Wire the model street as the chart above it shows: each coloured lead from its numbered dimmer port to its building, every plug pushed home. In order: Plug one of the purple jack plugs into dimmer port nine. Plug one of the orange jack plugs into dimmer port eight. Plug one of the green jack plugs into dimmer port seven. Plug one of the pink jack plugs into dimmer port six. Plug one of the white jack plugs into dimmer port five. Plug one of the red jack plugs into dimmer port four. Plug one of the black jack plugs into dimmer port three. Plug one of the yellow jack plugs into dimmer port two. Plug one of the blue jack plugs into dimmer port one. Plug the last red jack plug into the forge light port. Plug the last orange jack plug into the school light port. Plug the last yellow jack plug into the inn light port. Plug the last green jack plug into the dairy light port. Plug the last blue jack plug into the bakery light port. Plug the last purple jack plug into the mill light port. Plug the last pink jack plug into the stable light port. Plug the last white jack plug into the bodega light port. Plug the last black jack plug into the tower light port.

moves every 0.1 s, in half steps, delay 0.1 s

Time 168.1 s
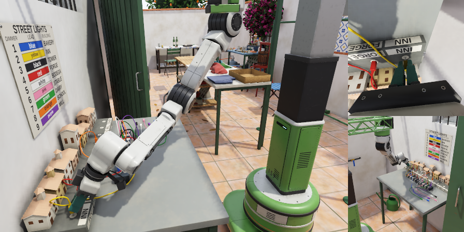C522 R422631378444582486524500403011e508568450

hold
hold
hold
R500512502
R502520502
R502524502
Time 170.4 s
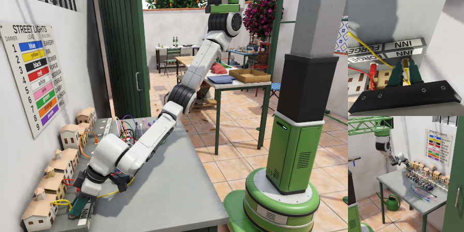C522 R423630378444581486524500403021e509570451

R532414523506494513500
R537416541514488524500
R539426556523484533500
R540442573530482538500
R542452586534484537500
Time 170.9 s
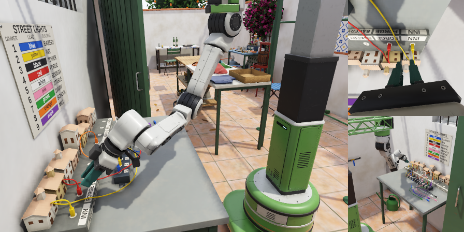C522 R432611388430571489532517407021e516580463

R542464597537488530500
R541472603538492524500
R539478605539496516500
R539482607540498510500
R540486609541500506500
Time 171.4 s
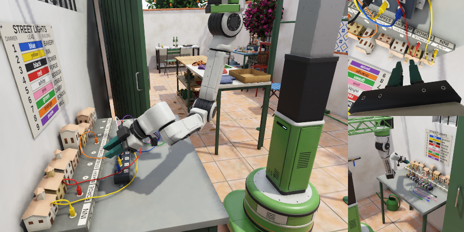C522 R444602417417555504534555424021e538592481

R538490611542502499500
R538492609541502493500
R536494612541502487500
R536496612540502483500
R536498612541502479500
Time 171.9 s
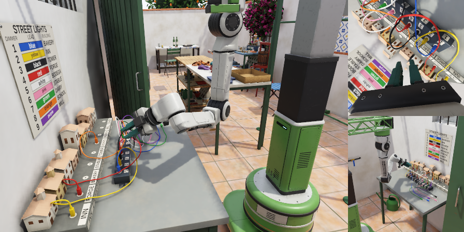C522 R453600446421556524539576448021e554595488

R538502613541502475500
R536504614540502471500
R536506614540500469500
R536506614537500468500e537498502
R536508612537498464500
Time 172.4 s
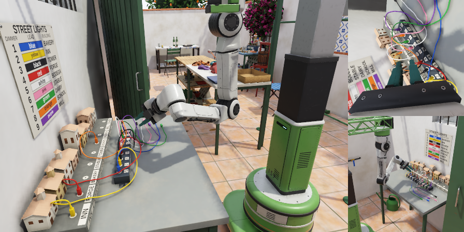C522 R462600473434562543557578474021e563595491

R534512612536498462500
R532516610534496462500
R534520610534494460500
R534524608532494460500
R531528606530492461500
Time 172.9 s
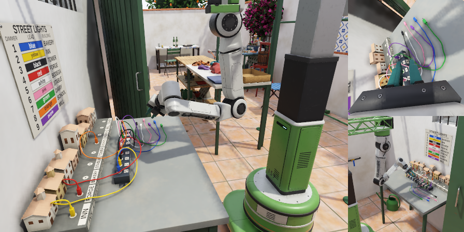C522 R472605506457565563584555501021e572594492

R531534604528492459500
R530540600528492459500
R527550595526490461500
R526560587522490462500
R522568573519490467500
